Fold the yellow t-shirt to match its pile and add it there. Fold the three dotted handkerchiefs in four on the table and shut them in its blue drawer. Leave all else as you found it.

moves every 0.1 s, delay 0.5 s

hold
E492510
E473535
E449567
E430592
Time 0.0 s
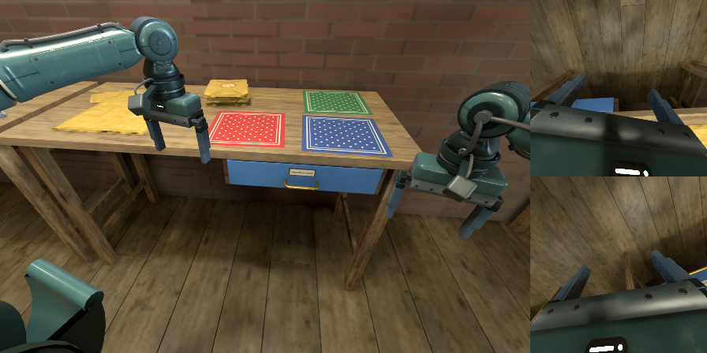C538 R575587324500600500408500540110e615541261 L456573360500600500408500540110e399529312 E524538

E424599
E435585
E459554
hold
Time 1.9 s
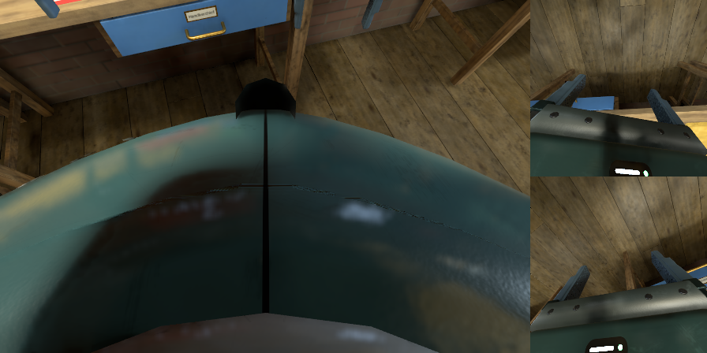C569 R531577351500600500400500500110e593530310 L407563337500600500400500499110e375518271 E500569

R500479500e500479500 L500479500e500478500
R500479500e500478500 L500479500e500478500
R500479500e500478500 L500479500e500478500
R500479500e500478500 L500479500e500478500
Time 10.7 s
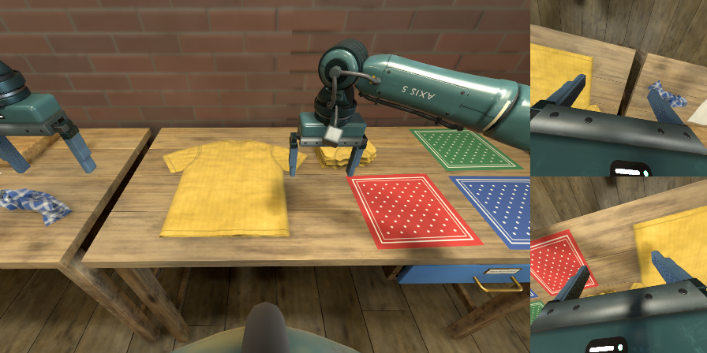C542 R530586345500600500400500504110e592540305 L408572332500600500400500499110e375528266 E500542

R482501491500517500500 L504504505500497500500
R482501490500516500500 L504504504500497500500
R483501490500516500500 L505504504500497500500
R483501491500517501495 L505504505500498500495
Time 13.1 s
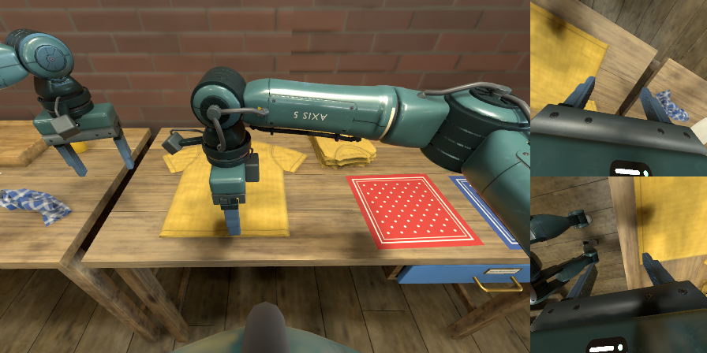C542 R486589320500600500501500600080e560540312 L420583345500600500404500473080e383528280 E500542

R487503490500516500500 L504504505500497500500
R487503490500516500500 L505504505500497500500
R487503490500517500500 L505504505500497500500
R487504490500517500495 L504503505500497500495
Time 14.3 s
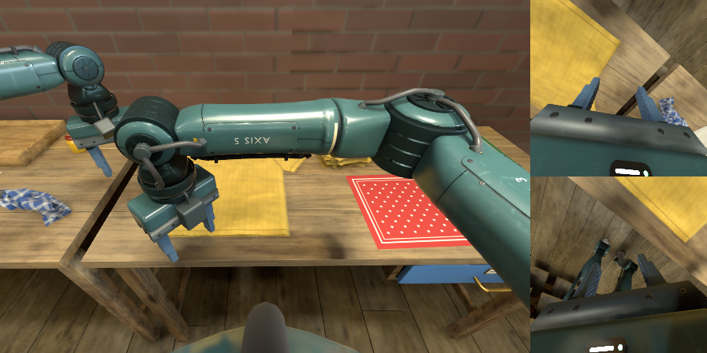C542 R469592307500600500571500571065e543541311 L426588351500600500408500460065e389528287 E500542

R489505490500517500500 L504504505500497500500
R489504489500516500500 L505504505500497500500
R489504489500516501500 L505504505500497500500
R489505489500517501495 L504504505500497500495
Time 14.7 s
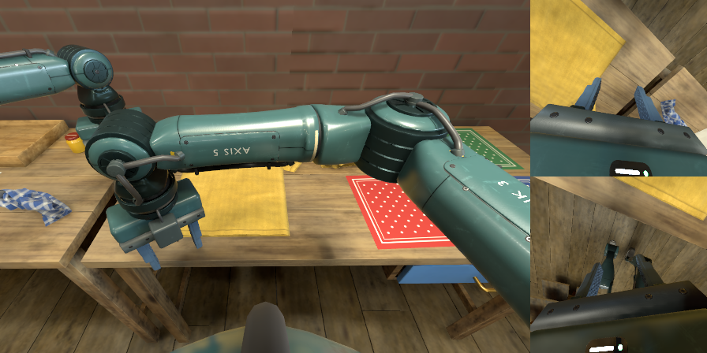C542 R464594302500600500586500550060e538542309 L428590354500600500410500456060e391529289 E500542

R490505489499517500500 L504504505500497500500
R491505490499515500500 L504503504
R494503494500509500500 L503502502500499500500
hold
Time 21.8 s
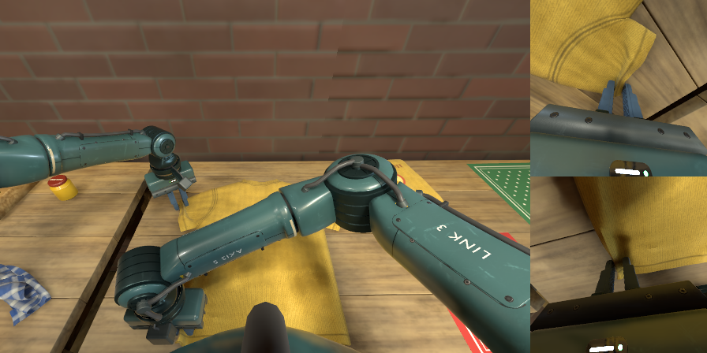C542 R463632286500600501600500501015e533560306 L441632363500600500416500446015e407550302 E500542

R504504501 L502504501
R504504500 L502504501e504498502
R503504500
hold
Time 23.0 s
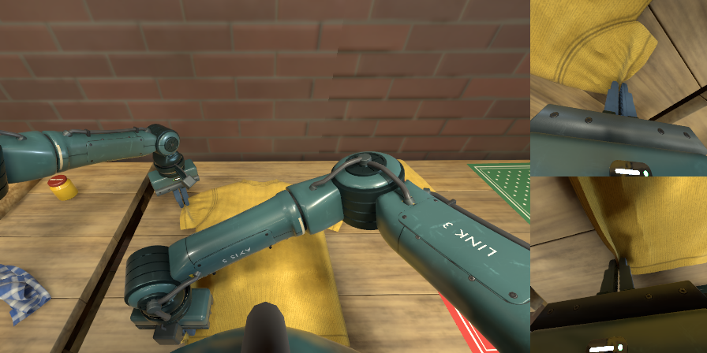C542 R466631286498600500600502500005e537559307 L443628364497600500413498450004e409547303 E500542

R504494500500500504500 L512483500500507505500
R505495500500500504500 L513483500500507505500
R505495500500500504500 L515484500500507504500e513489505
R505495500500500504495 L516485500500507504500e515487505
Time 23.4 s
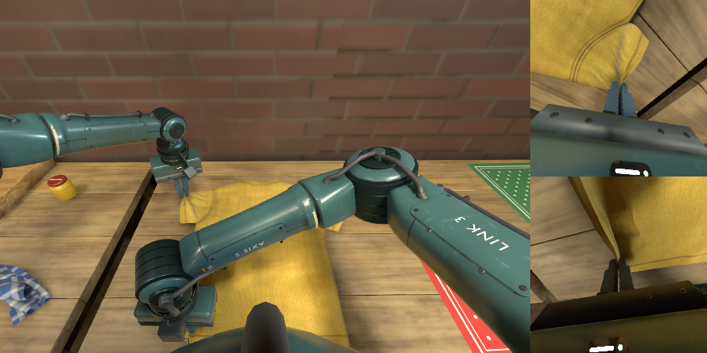C542 R466628286492600500600508500005e541558309 L445620364491600501409492459004e411541304 E500542

R505495500500500504500 L517486500499507505500
R505495500500500504500 L518487500500507505500
R506496500499500504500 L519489500500507505500
R506496500499500504500 L520490500500507505500
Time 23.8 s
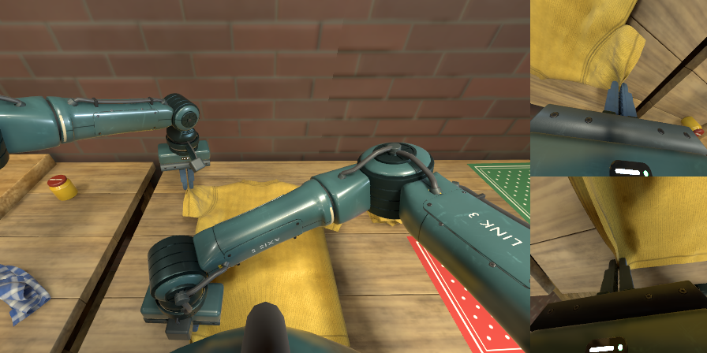C542 R468626286486599500599514501005e547557310 L451612364484599503406485469003e416537306 E500542

R506497500500500504500 L521491500500507504500
R507497500500500504500 L522493500500507504500
R507498499500500504500 L522494500500507505500
R507498500500500504500 L523495500500507505500
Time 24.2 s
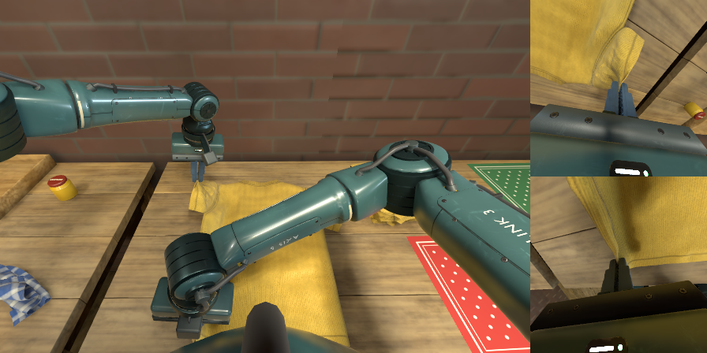C542 R471623286479598500598521500003e552557311 L460606364476597505405477480003e424533309 E500542

R507499500500500504500 L523497500500507505500
R507499500500500504500 L523499500500507504500
R507500500500500504500 L522501500500507504500e525499501
R507500499500500504500 L522502500500507505500
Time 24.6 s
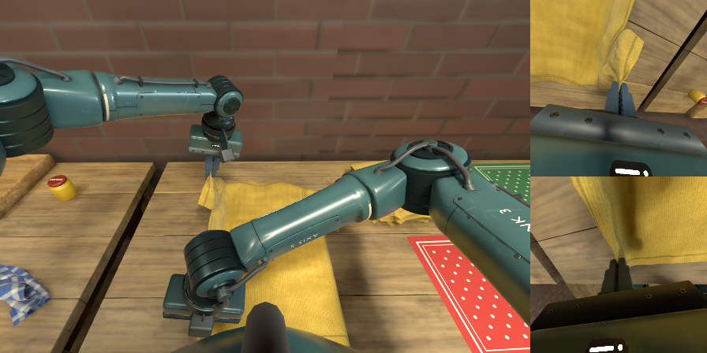C542 R474622286474597500597526500003e559558311 L468603364471595507405472489003e433532311 E500542

R507500500500500504500 L521502500500507504500
R504500500 L513502500500504502500
L504501500
hold
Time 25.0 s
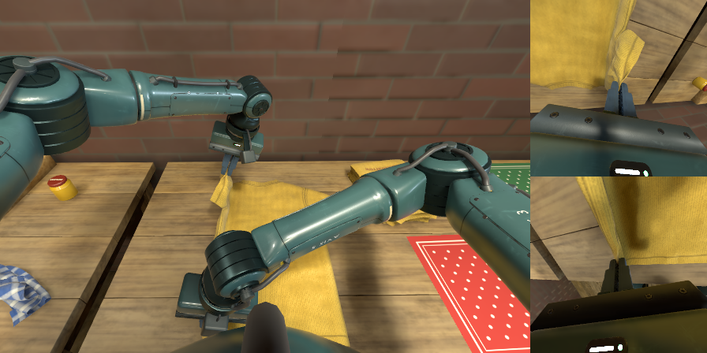C542 R477621286468595500595532500003e565558310 L478601364465593510406465499003e444532311 E500542

hold
hold
hold
hold
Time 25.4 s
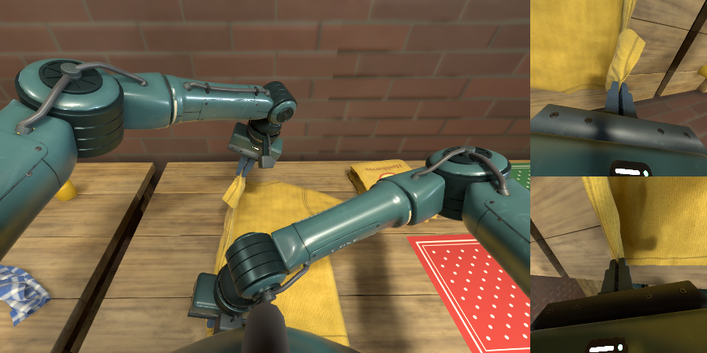C542 R479622286464593500593536501003e569559310 L486602364461591513408460506003e450534311 E500542

hold
hold
hold
R503501500500500502500 L509503500501504502500
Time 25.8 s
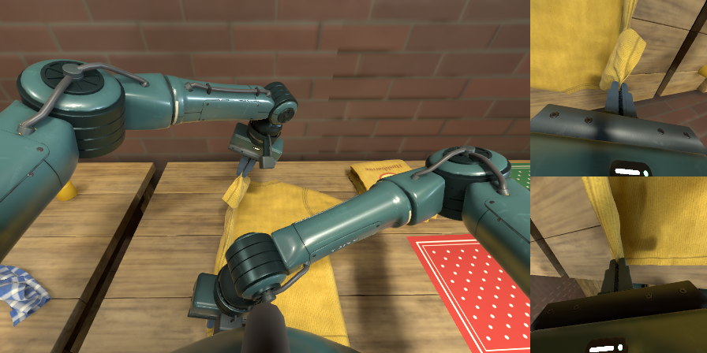C542 R479622286464593500593536500003e569559310 L486602364461591513408460506003e450534311 E500542

R506501500500500504500 L518506500502507504500
R507502500500500504500 L522508500502508504500
R506502499500500504500 L520509500502508504500
R506503499500500504500 L518511500502508504500
R506503500500500504500 L518512500502507503500
R505504500500500504500 L517513500502507503500
R504504500500500504500 L515514500502508504500
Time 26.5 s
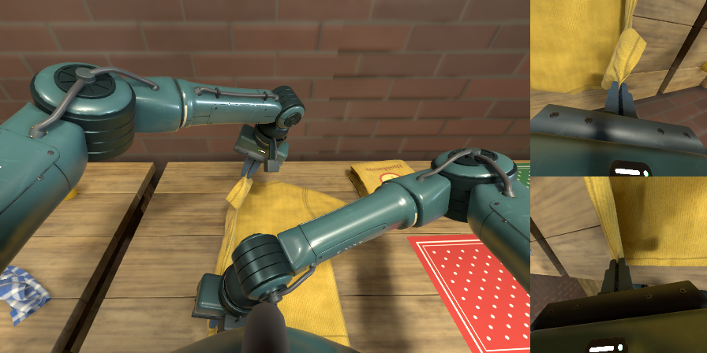C542 R481622286460592500592540501003e573560309 L492604364459589518411456512003e456536311 E500542

R504504500500500504500 L513516500502508504500
R504504500500500504500 L513516500502508503500
R504505500500500504500 L511517500502508503500e511516497
R503506499499500504500 L509518500503508504500e508520497
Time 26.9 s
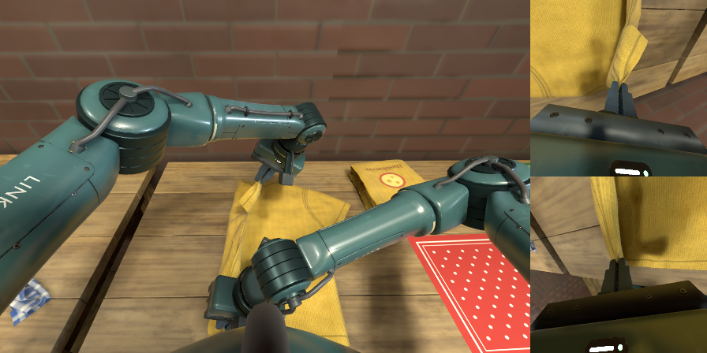C542 R483623286456590500590544501003e579563307 L499609364457587524415452519003e465540309 E500542

R502506500500500504500 L508519500502507504500e507520495
R501506500500500504500 L506519500502507503500e506519497
R501506500500500505500e508504495 L504519500502508503500e502518497
R501506501500500504500 L502518500502508503500
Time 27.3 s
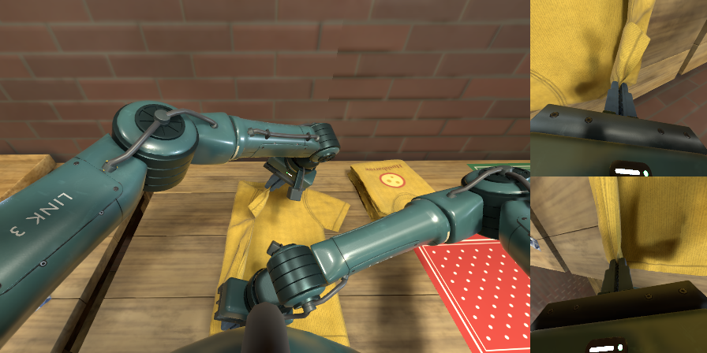C542 R485625286450587500587550501003e584565304 L505616365455583532420446528003e471546307 E500542

R501503500500500502500 L501511500501504502500
hold
hold
hold
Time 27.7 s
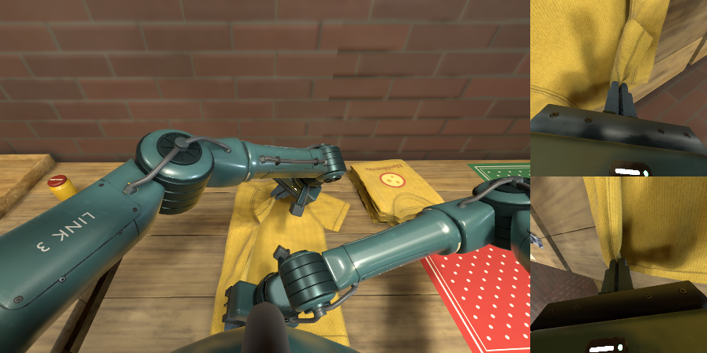C542 R486628286444583500583556501003e588568302 L508625365455579541428440536003e473554306 E500542

hold
R503501500
R507501500
R507501500
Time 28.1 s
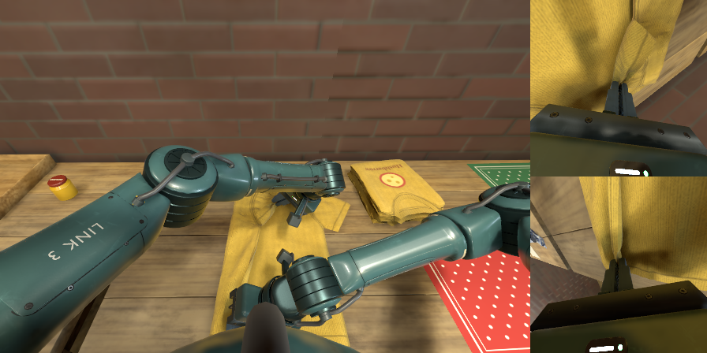C542 R486629286443582500582557501003e589568301 L508628365455578543430439538003e474557305 E500542

R505500501500500500510 L500500500500500500510
R502499500500500500506 L499500500500500500506
R501499500500500500506 L499500500500500500505
R500499500 L500499500
hold
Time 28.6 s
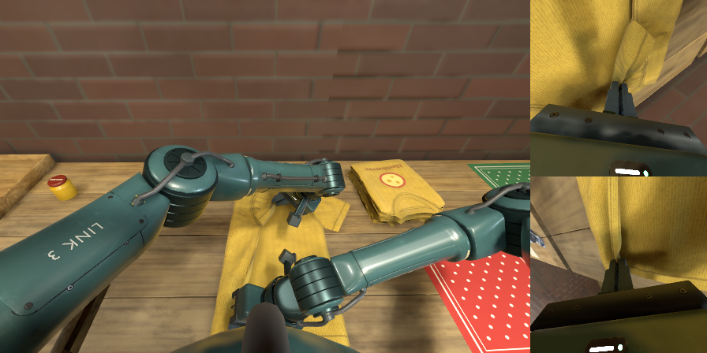C542 R488629286443582500582557501003e592568300 L508628365455578543430439537003e473556305 E500542

hold
hold
R502500500 L502500498
R504500500 L505500496
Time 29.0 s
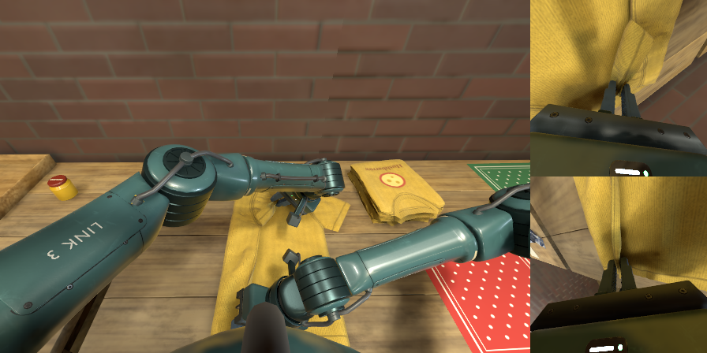C542 R489629286443582500582557500013e592568300 L508628365455578543430439537015e473556305 E500542

R507500500 L508500494
R509499500 L510500492e506507497
R511499500 L511499491e506508497
R512500500 L511500490
R513500500 L509500490
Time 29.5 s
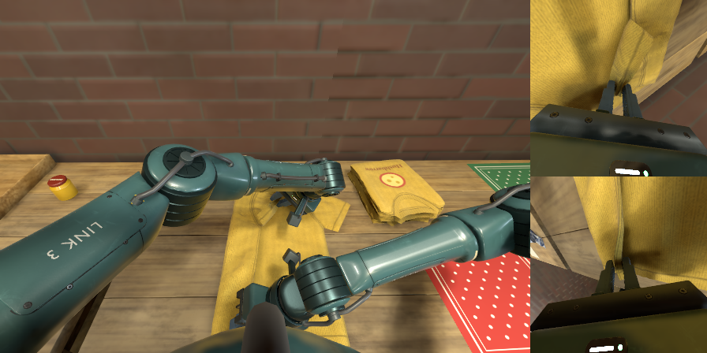C542 R490629286443582500582557501016e593567300 L509628364455578543430439537015e474556305 E500542

R513500500500500500503 L507500491500500500503
R512499500500500497500e505489500 L504498492499499497500
R511496500500500493500e497486506 L502495492498498494503
R511492500500500490500 L500491494498498493500
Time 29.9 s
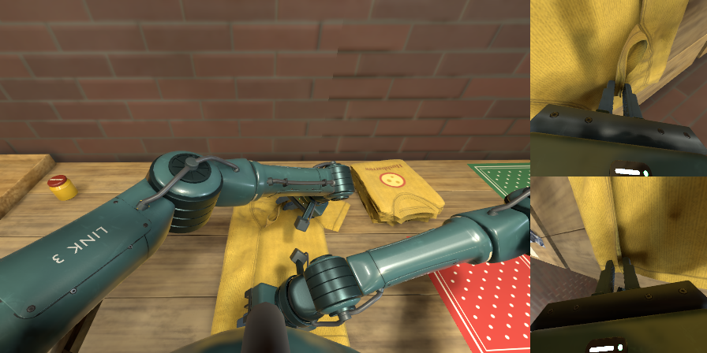C542 R494628286443582500582557501016e598566298 L514628360455578543430439537015e476558304 E500542

R511488500500500490505 L500488494498498493503
R512484500500500491500 L500484493498498493500
R512482501500500491503 L500482493498498493500
R512479501500500491500 L501479494498498494500
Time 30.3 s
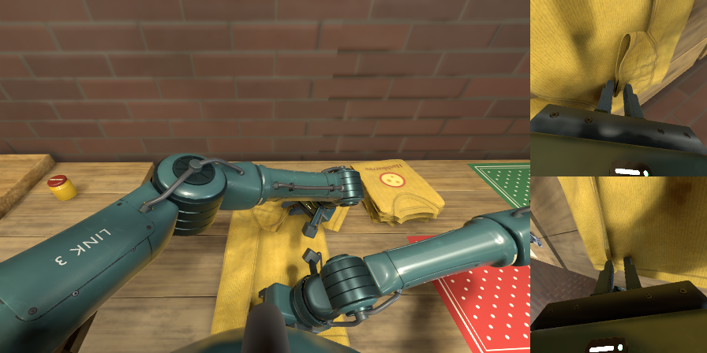C542 R500627286447585500585553501019e601562297 L516627356458581542427443537021e474557305 E500542

R512477500499500491503e496475505 L501477494497498494505
R513476500499500491500e496473504 L500475495497498493500
R512477500500500491500e497475504 L499476495498498493500
R507485500e497484502 L500486497e490493502
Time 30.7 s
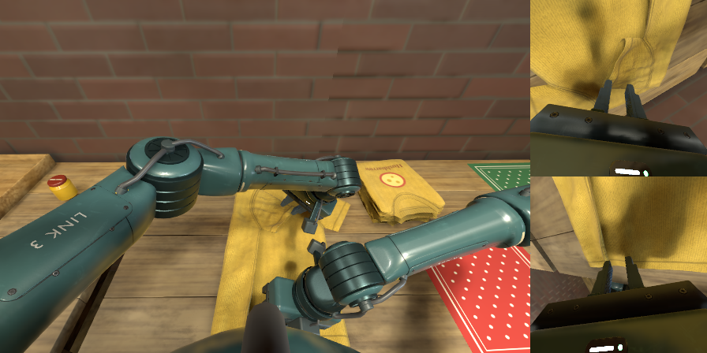C542 R505621286460592501592540501027e599554300 L516620353466586538420452536024e467552308 E500542

Re499494501 L500496499e500498501
R501500500 Le501499500
hold
R503499501500500499503 L498499500500499499503
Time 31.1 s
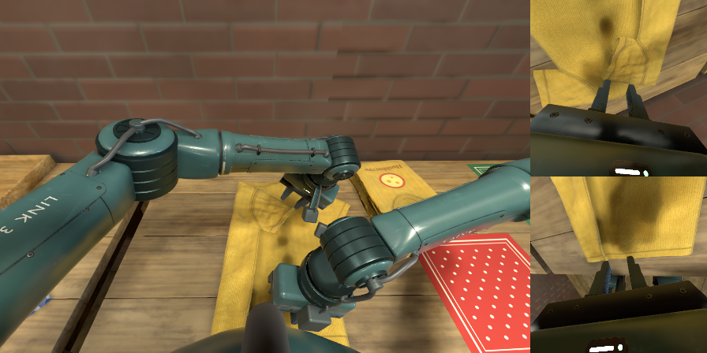C542 R510612286471596500596529500030e598543302 L516611351473590535415461536029e460547311 E500542

R520493506500501497500 L486493498499498498500
R538486511500502495505 L474487496497498497500
R544483514499503495500 L470485493497498497500
R542484515499503494500 L471486491497497497505
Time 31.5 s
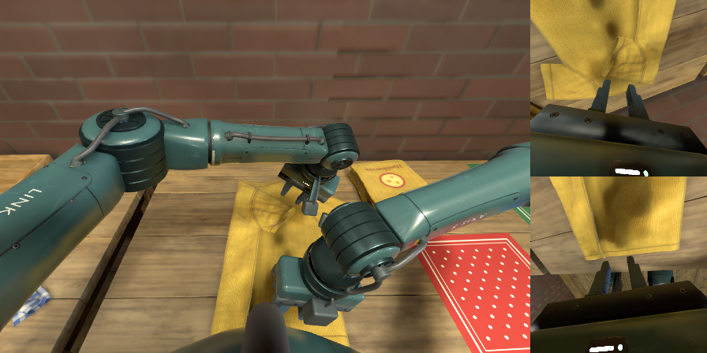C542 R512609286474597500597526500030e598542302 L516608350474590534414462535029e459546311 E500542

R538487517500503494500 L475487490497497496500
R535490518500503494505 L479489488497497496500
R530493520499503494500 L485493486497497497500
R525495522499503494500 L490496486497497497503
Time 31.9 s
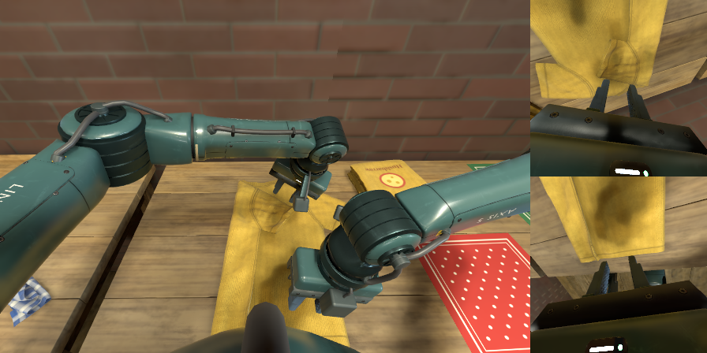C542 R523605289479598500598521498035e610537293 L509605349477592531412466534032e448544312 E500542

R521498524500504495500 L495499483496497497500e489496498
R518500526500506497500e502497496 L498500480496496497500e492498499
R517501528500507497500e500496499 L500499475496496497500e493502500
R516502531500507497503 L500500471496496497500e494504499
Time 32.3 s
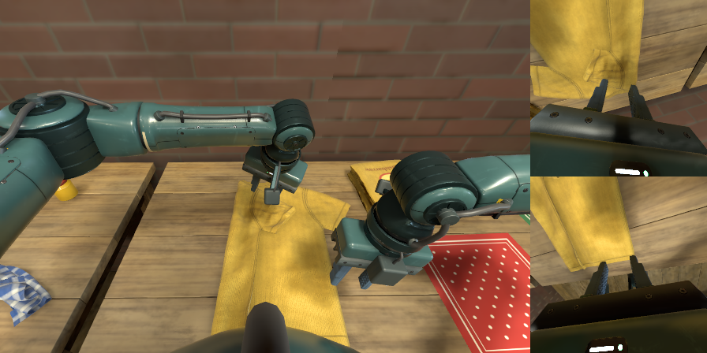C542 R539600297487599500599513493040e620535282 L498599344481594527409473531037e435542312 E500542

R514503534500507498500 L500500469496495497500e493504499
R512503535500507498500 L500500467496495496503e493503499
R510503534500506497500 L500501466496496496500
R509503534500506497500 L500500467496496497500
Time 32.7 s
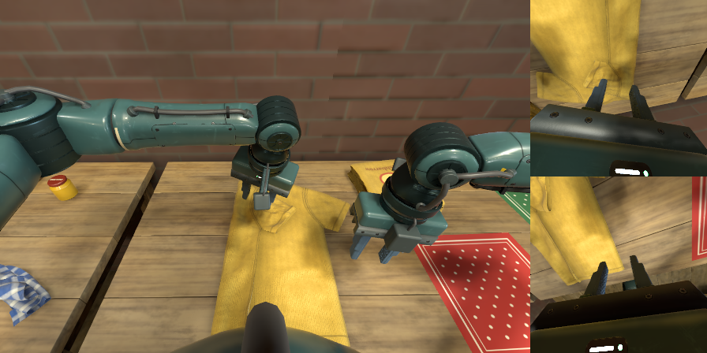C542 R549598310494600500599506484040e621533280 L496598334485597520406480527040e430542311 E500542

R506503532500507497500 L500500469496495497500
R504504529501507498500 L501500472496495497500
R501505528501506499500 L504501474497496497500
R500508528500505499500 L510503476497496498500
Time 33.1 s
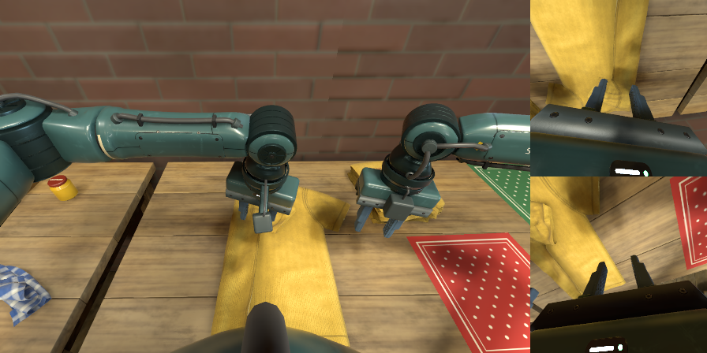C542 R554599323496600500597504475043e618533284 L496598321489598515404486522043e427543310 E500542

R500511528500505500500 L518505477497495498500
R500513527501505500500 L525506477498495498500
R499514526501505500500 L530508477498496498500
R499516525501505500500 L533510479498496498500
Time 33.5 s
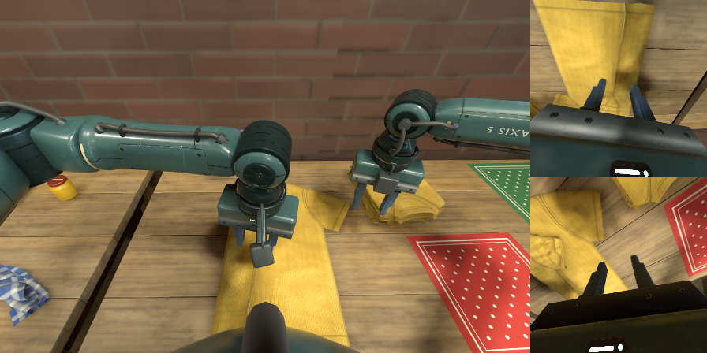C542 R557601338500600500594500465043e613534290 L497598307494599509401492515043e426546310 E500542

R499516522501505500500 L535511481498496498500
R500516518500504500500 L535511483498496498500
R500515513500504500500 L531512486498495498500
R500514508501505500500 L527513489498496498500e523506497
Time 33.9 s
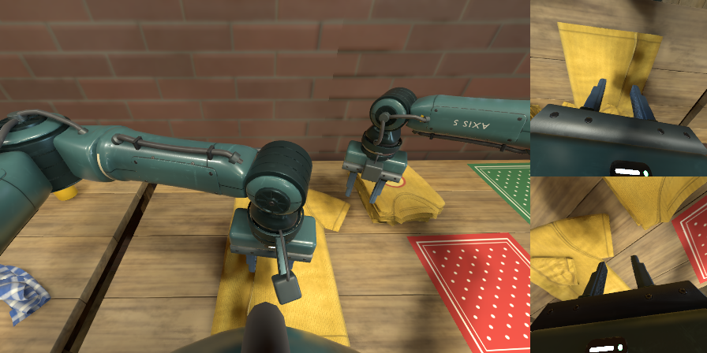C542 R556606349500600500591500458043e606538296 L506601298496600505401495509043e437549312 E500542

R500512504 L523514492499498498500
R500510501 L520516494
R500509500 L518518495
R500509500e497500503 L516520496
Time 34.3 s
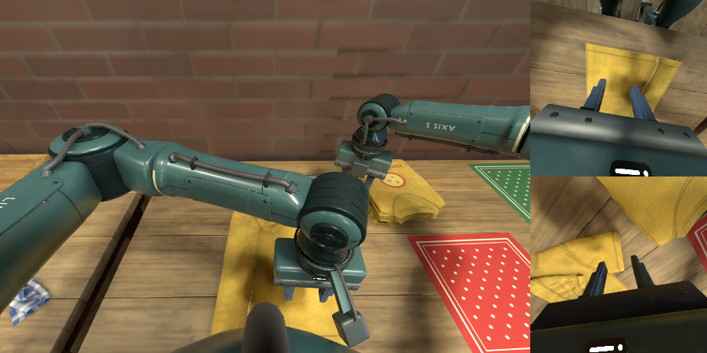C542 R556613358500600500588500452043e600542300 L521606289498600502400498503043e452554311 E500542

R500509500e497501502 L514522497e507508497
R500507500500500500500 L513521499e512510494
R500504500 L508513499500500500500
R500502500
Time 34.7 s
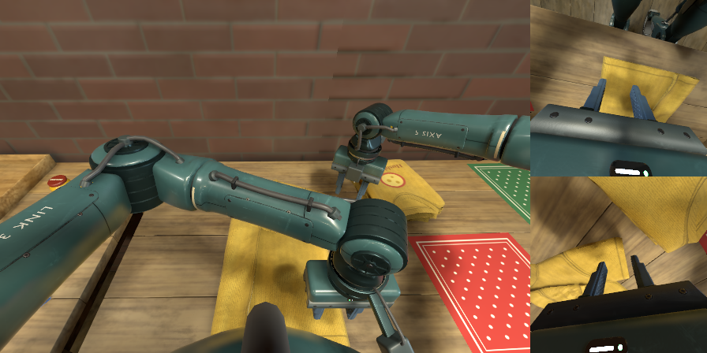C542 R556618360500600500586500449043e599544301 L531612286500600500400500500043e461557309 E500542

L500500500
hold
R500501500 L500501500
R500507500 L500507501
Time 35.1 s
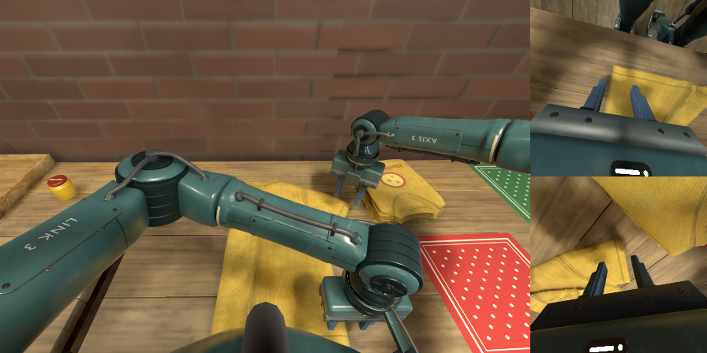C542 R556622360500600500586500449043e598545302 L537622285500600500400500500043e466562307 E500542

R500513500 L500513501
R500515500 L499515501
R500514499 L499513501
R500512499 L500511500
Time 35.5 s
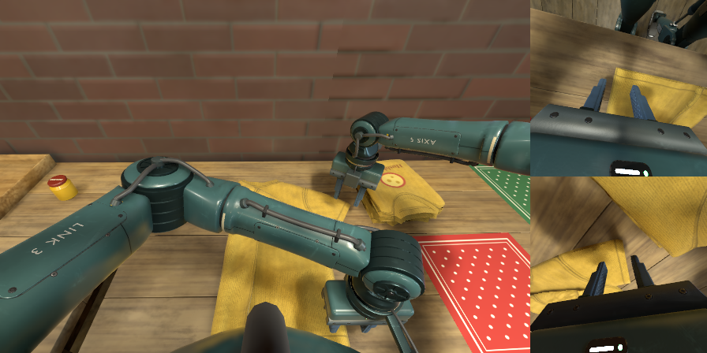C542 R556622360500600500586500449043e598545302 L538623285500600500400500500043e466562307 E500542

R500510500 L500510500
R500509500 L500509501
R500507500 L500507501
R500506500 L500505500
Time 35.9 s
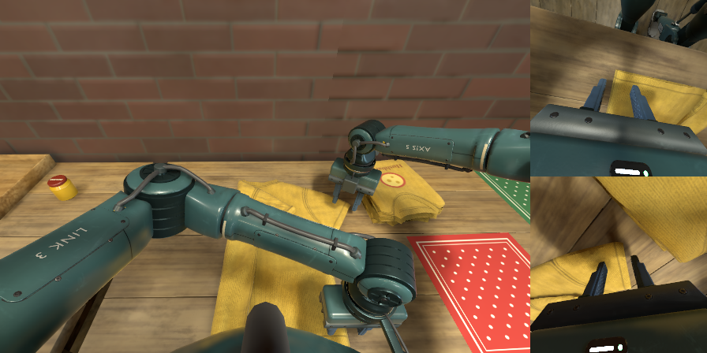C542 R556628360500600500586500449043e597548302 L537628286500600500400500500043e466565306 E500542

R500506500 L500504499
L500503500
hold
hold
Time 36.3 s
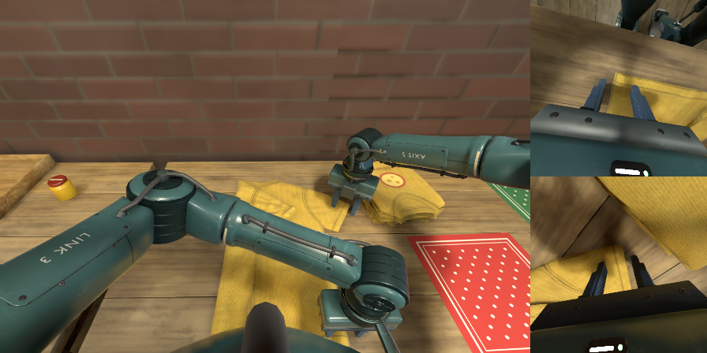C542 R556632360500600500586500449043e596550302 L537632286500600500400500500043e466567305 E500542

R500506500499500499496 L499502500499500500496
R499506501499500499491 L498502500499500500491
R498506501 L498502500
R500506499499501499495 L498502501500500499495
R499506500 L497502501
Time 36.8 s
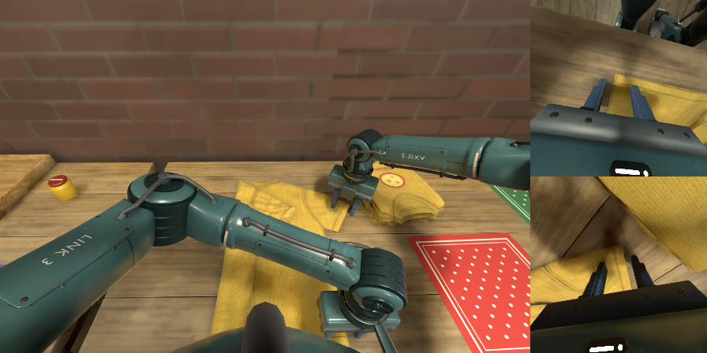C542 R556632360499600501586501449043e597550303 L537633286500600501400500500043e466567305 E500542

R500506500499500499495 L497502501500499500495
R499506500 L497502501
R500506500499500499495 L497502501500500500495
R499506500 L497502501
